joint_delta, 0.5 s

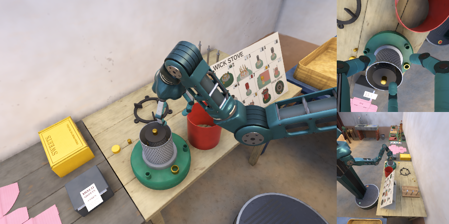R joints -47 53 92 -30 -110 -151, 483 349 242, 3 3 -100, -100 2 -3, 72, tips 0 -45 152, 38 22 152, -38 22 152. Torso joints 623. Base. Camera 88 551 707, 62 -30 -72, -52 -85 -9

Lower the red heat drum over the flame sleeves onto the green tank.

R627365693608475366566t500466500i531517500m469517500
